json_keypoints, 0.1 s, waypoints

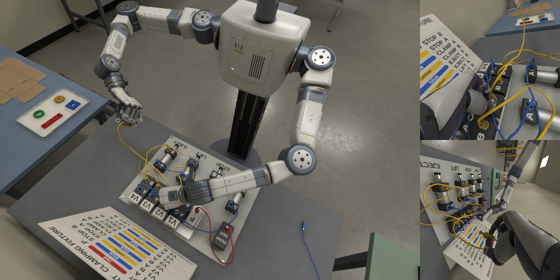R 528 -279 258, 74 22 -63, -28 96 0, 3, tips 17 33 107, 19 57 108, 7 45 62, -10 44 56, -22 42 51. L 605 -57 66, -24 -25 -94, -65 76 -4, 1, tips 17 -36 124, 16 -58 125, 7 -45 63, -10 -42 56, -22 -42 51. Base. Camera 814 211 897, -51 -26 -82, -50 87 3
{"right": {"points": [438.9, -305.2, 333.8, 531.4, -290.2, 258.0, 525.0, -268.4, 257.9], "thumb": [17.4, 33.3, 106.6], "index": [18.5, 57.2, 107.6], "middle": [6.6, 44.9, 62.0], "ring": [-10.0, 43.7, 55.7], "little": [-21.9, 41.6, 50.7]}, "left": {"points": [633.8, -27.1, 179.0, 598.2, -48.8, 66.0, 611.6, -64.6, 66.7], "thumb": [16.9, -35.9, 123.6], "index": [15.9, -58.0, 124.8], "middle": [6.7, -45.2, 62.7], "ring": [-10.4, -42.0, 55.8], "little": [-22.0, -41.6, 50.9]}, "base": [0.0, 0.0, 0.000]}

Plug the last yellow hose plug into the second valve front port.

{"right": {"points": [442.0, -305.5, 333.3, 533.9, -289.2, 257.3, 528.2, -270.0, 257.2], "thumb": [17.7, 40.1, 103.4], "index": [20.5, 47.2, 100.7], "middle": [6.6, 45.3, 62.0], "ring": [-10.0, 43.8, 55.6], "little": [-21.9, 42.2, 50.1]}, "left": {"points": [634.0, -26.2, 159.8, 597.2, -46.5, 46.9, 610.0, -61.8, 47.3], "thumb": [19.0, -64.1, 110.5], "index": [21.8, -30.2, 111.1], "middle": [6.6, -44.7, 62.9], "ring": [-9.7, -41.7, 56.1], "little": [-21.2, -40.7, 51.8]}, "base": [0.0, 0.1, 0.001]}
